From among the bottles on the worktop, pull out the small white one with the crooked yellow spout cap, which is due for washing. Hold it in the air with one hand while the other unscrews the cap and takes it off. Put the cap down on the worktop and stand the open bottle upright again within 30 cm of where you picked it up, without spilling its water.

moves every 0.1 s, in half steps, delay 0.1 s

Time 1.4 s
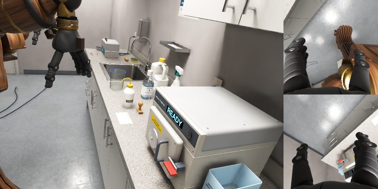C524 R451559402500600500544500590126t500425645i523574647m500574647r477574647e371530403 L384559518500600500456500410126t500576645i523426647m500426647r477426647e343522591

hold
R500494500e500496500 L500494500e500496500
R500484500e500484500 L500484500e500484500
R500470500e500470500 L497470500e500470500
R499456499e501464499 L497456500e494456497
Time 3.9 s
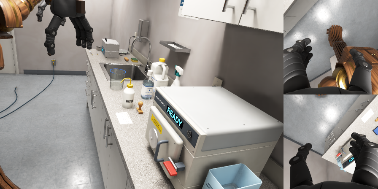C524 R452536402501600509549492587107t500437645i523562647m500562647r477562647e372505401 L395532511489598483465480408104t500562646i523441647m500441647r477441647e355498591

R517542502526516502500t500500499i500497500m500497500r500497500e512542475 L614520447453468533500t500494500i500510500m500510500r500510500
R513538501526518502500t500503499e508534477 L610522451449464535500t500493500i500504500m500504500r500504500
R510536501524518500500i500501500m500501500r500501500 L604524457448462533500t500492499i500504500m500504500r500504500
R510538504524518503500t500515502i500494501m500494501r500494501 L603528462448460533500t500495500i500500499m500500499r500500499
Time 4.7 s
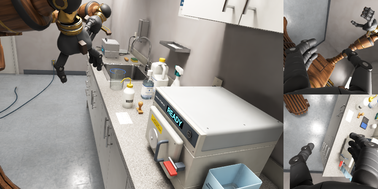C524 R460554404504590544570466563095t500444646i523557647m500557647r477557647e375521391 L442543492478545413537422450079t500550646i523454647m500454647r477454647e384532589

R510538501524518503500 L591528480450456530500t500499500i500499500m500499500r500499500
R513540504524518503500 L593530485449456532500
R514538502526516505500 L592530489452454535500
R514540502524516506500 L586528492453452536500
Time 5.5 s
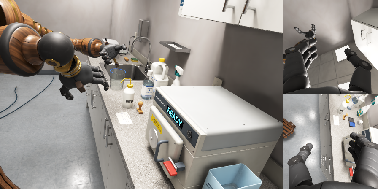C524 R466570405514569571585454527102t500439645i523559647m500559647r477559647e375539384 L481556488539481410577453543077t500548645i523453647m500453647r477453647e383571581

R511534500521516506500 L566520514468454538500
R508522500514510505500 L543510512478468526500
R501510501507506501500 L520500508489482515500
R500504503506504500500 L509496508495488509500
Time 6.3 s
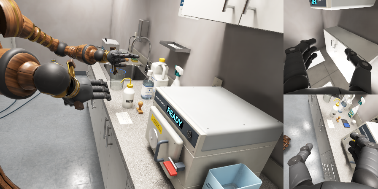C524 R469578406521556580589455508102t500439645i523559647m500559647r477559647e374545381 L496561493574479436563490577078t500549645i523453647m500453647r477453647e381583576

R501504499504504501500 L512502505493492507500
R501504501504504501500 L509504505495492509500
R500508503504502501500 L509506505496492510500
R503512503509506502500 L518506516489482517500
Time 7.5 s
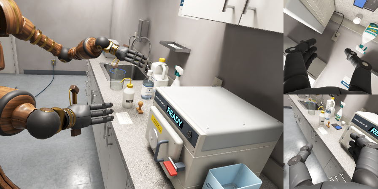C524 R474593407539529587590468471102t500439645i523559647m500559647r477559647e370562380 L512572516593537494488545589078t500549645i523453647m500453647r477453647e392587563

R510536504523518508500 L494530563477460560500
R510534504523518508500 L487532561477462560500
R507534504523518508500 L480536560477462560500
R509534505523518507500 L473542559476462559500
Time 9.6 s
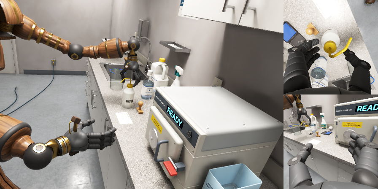C524 R479610409564502577577500436102t500439645i523559647m500559647r477559647e364580385 L499613544502600500407501537064t500543645i523462647m500462647r477462647e415574541

L500510500t500495500i500505500m500505500r500505500
Lt500495500i500505500m500505500r500505500
Lt500495500i500505500m500505500r500505500
Lt500495500i500505500m500505500r500505500
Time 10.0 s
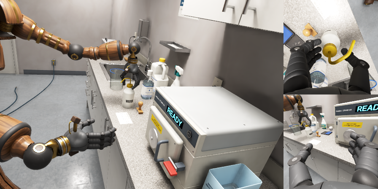C524 R479610409564502577577500436102t500439645i523559647m500559647r477559647e364580385 L499616544500600500407500537053t500538645i523467647m500467647r477467647e415574540

Lt500495500i500505500m500505500r500505500
Lt500494500i500505500m500505500r500505500
Lt500494500i500505500m500501500r500505500
Lt500494500i500505500r500505500
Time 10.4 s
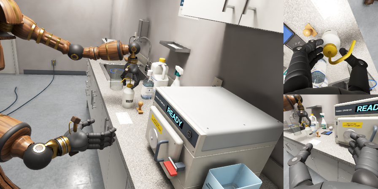C524 R479610409564502577577500436102t500439645i523559647m500559647r477559647e364580385 L499616544500600500407500537043t500533646i523473647m500472647r477473647e415574540

Lt500494500i500505500m500499500r500505500
Lt500494500i500505500r500505500
Lt500494500i500505500r500505500
Lt500494500i500505500r500505500
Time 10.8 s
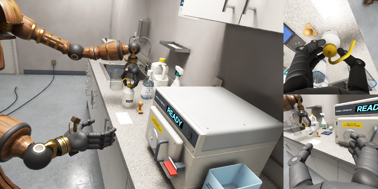C524 R479610409564502577577500436102t500439645i523559647m500559647r477559647e364580385 L499616544500600500407500537038t500526646i523479647m500471647r477479647e415574540

Lt500499499i500505500r500505500
Li500505500r500505500
Li500505500r500501500
Lt500498500i500501500r500501500
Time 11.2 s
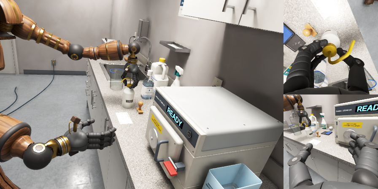C524 R479610409564502577577500436102t500439645i523559647m500559647r477559647e364580385 L499616544500600500407500537037t500525645i523484647m500470647r477483647e415574540

Lt500486496i500505498m500507499r500506498
Lt500475490i500510495m500513496r500512495
Li500511495r500512495
Lm500514496r500513495
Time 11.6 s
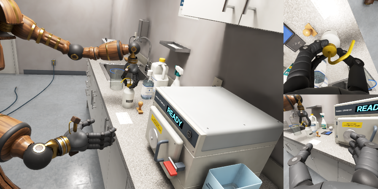C524 R479610409564502577577500436102t500439645i523559647m500559647r477559647e364580385 L499616544500600500407500537034t500522645i523487646m500471647r477484647e415574540

Lt500478491i500509497m500515496r500513495
Lr500514495
Lt500477490m500516496
Lt500476490
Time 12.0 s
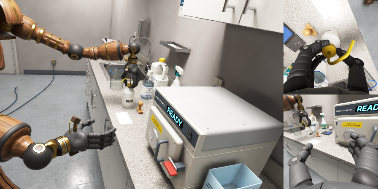C524 R479610409564502577577500436102t500439645i523559647m500559647r477559647e364580385 L499616544500600500407500537033t500522644i523488645m500471646r477484646e415574540

Li500509497
Lt500475489m500517496r500515494
hold
L497496500t500474488i500510496r500516494
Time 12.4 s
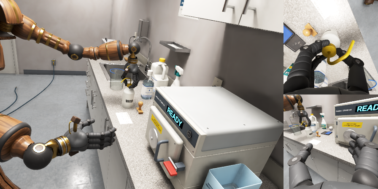C524 R479610409564502577577500436102t500439645i523559647m500559647r477559647e364580385 L499616544500600500407500537033t500521644i523488646m500471647r477485647e415574540

Lm500518495
Lt500473488
Li500511496m500519495
Lt500472487r500517493
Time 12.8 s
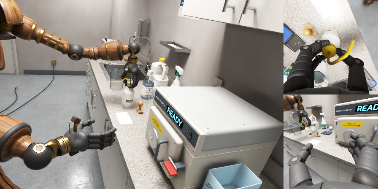C524 R479610409564502577577500436102t500439645i523559647m500559647r477559647e364580385 L499616544500600500407500537033t500521644i523488646m500471647r477485647e415574540

L499492501t500472486i500511495m500520494
L499482504501498499500t500471486r500518492
L496466502i500511495
L490450491499502501500
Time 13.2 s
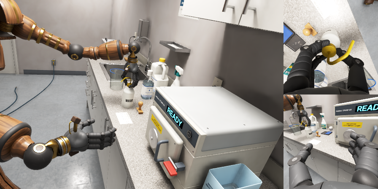C524 R479610409564502577577500436102t500439645i523559647m500559647r477559647e364580385 L499615545501600501407500536032t500521644i523489646m500471647r477485647e415574541

L490448461493512505500
L498464422486522506500
L509480392485530505500
L517488380490534502500
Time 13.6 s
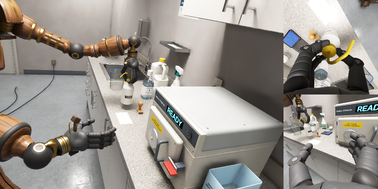C524 R479610409564502577577499436102t500439645i523559647m500559647r477559647e364580385 L498606536498600495410500544032t500521644i523489646m500471647r477485646e417572537

L523488380498538496500
L528486384505542491500
L523482386507550490500
L516482385508558491500
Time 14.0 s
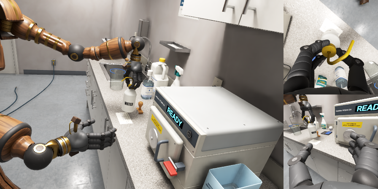C524 R479610409564503577577500436102t500439645i523559647m500559647r477559647e364580385 L503604510498600494427503568032t500521644i523489645m500471647r477485646e422570520

L511482388508564494500
L501480395507568498500
L494478405503570500500
L491476413500570500500
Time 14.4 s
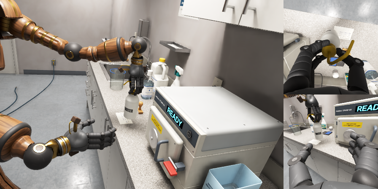C524 R479610409564502577577500436102t500439645i523559647m500559647r477559647e364580385 L506600485500600500467500594032t500521644i523489645m500471647r477485646e424564501

L488472418500570500500
L485472421500570500500
L483472424500570503500
L481472426500570503500
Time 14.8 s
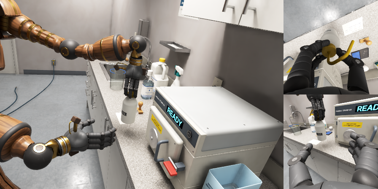C524 R479610409564502577577500436102t500439645i523559647m500559647r477559647e364580385 L503596467500600500520500598032t500521644i523489645m500471647r477485646e423559490

L483472427499570501500
L484472431497572500500
L486468433499572499500
L486470433499570499500i500510496m500521493
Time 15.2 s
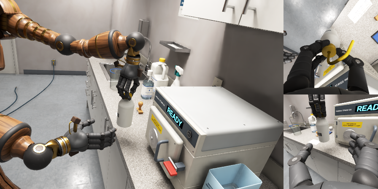C524 R479610409564502577577500436102t500439645i523559647m500559647r477559647e364580385 L500590451499600500568501573032t500521644i523489645m500471647r477485646e422551480

L483470433499570499500
L477470433499570499500
L473472432499570499500
L466474428499570499500
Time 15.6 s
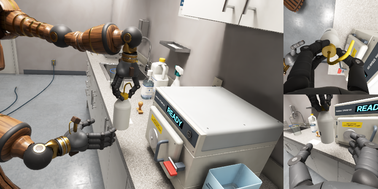C524 R479610409564502577577500436102t500439645i523559647m500559647r477559647e364580385 L496584436499600500596501528032t500521644i523489645m500471646r477485646e420540472

L456478421499568499500
L444482413500564500500
L438488416500552500500
L439492425500536500500
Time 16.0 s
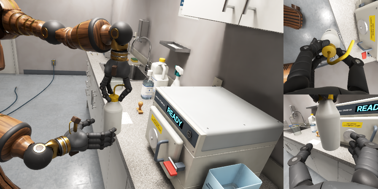C524 R479610409564502577577500436102t500439645i523559647m500559647r477559647e364580385 L487580418500600500597500477032t500521644i523489645m500471646r477485646e415537463

L444496440500524500500
R497496503 L454492455500514500500
L470494467500508500500
L486498479
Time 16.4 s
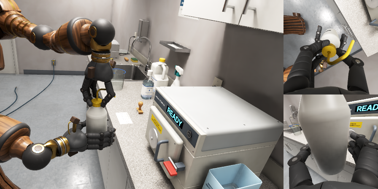C524 R478610408564502577577500436102t500439645i523559647m500559647r477559647e363580385 L474579404500600500590500457032t500521644i523489645m500471646r477485646e409542455

L495500490500502500500
L497498497
R499498501
R496498502 L494494500
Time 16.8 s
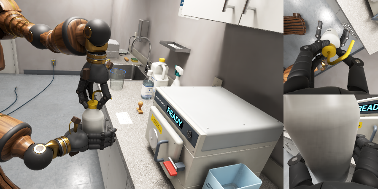C524 R479610409564502577577500436102t500439645i523559647m500559647r477559647e364579385 L473580401500600500589500455032t500521644i523489645m500471646r477485646e408541454

hold
hold
Li500509497r500518492
R497498500t500507500i500495500m500495500r500495500
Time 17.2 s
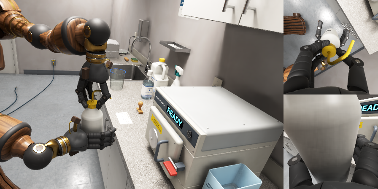C524 R479610409564502577577500436102t500439645i523559647m500559647r477559647e364579385 L472579401500600500589500455032t500521644i523489645m500471646r477485646e408541454

R494498500
R493498502t500505500
R493496502i500495500m500495500r500495500
Rt500501500i500495500m500495500r500495500
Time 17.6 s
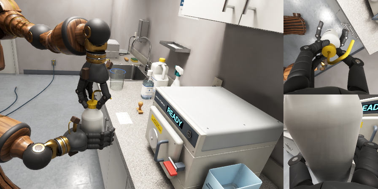C524 R479610409564503577577500436092t500445645i523555647m500555647r477555647e362582386 L473579401500600500589500455032t500521644i523489646m500471646r477485646e408542454

R497498500i500495500m500495500r500495500
Rt500503500i500495500m500495500r500495500
Rt500504500i500495500m500495500r500495500
Rt500504500i500495500m500495500r500495500
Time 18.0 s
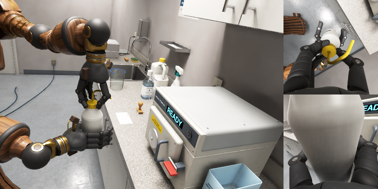C524 R478610409564502577577500436086t500445645i523549647m500549647r477549647e361584386 L473579401500600500589500455032t500521644i523489646m500471646r477485646e408542454

Rt500504500i500495500m500495500r500495500
Rt500504500i500495500m500495500r500495500
Rt500504500i500495500m500495500r500495500
Rt500505500i500495500m500495500r500495500
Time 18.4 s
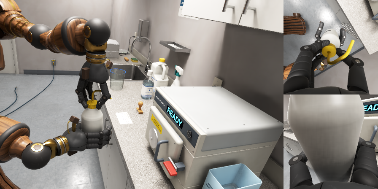C524 R478610409564502577577500436076t500450645i523544647m500544647r477544647e361584386 L472579401500600500589500455032t500521644i523489646m500471646r477485646e408542454

Rt500505500i500495500m500495500r500495500
Ri500495500m500495500r500495500
Rt500504500i500495500m500495500r500495500
Rt500505500i500495500m500495500r500495500
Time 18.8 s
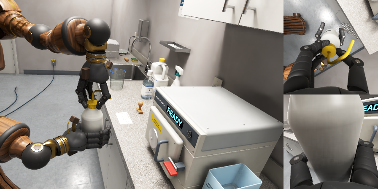C524 R478610409564502577577500436067t500454645i523539647m500539647r477539647e361584386 L473579401500600500589500455032t500521644i523489646m500471646r477485646e408542454

Rt500505500i500495500m500495500r500495500
Rt500505500i500495500m500495500r500495500
Rt500505500i500495500m500495500r500495500
Rt500505500i500495500m500495500r500495500
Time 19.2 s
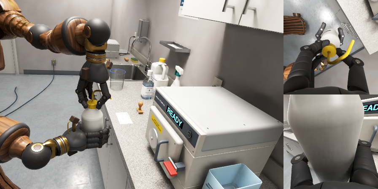C524 R478610409564502577577500436056t500459645i523532647m500532647r477532647e361584386 L473579401500600500589500455032t500521644i523489646m500471646r477485646e408542454

Rt500505500i500495500m500495500r500495500
Rt500505500i500495500m500495500r500495500
Rt500505500i500495500m500495500r500495500
Rt500505500i500495500m500495500r500495500
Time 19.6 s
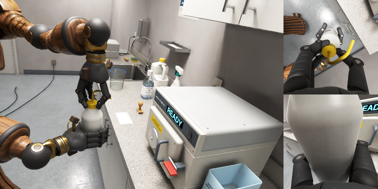C524 R478610409564502577577500436045t500464645i523527647m500527647r477527647e361584386 L472579401500600500589500455032t500521644i523489646m500471646r477485646e408541454

Rt500505500i500495500m500495500r500495500
Rt500505500i500501500m500498500r500495500
Rt500505499i500498499m500498499r500498499
Rt500517495i500491497m500492497r500493497
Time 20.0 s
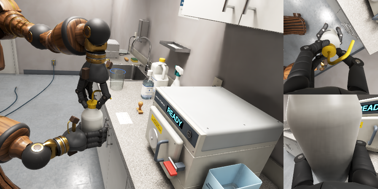C524 R478610409564502577577500436036t500468645i523523647m500522647r477522647e362584386 L472579401500600500589500455032t500521644i523489646m500471646r477485646e408541454

Rt500528489i500484495m500486495r500487495
Rt500529488i500484495m500485495r500485495
Rt500527489i500487496m500486496r500485496
Rt500524491
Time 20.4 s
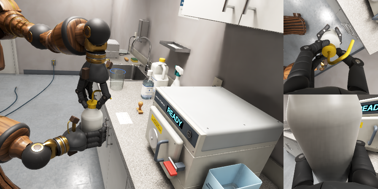C524 R478610409564502577577500436022t500477642i523516644m500517644r477517644e362584386 L472579401500600500589500455032t500521644i523489646m500471646r477485646e408541454

hold
Ri500490498
hold
R496496502 L499496501
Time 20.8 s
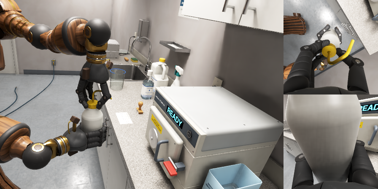C524 R478610409564503577577500436021t500477642i523515644m500515644r477516644e362584387 L473580401500600500589500455032t500521644i523489646m500471646r477485646e408541454

R494496497 L499496499
R496496496
L500498497
R497496500
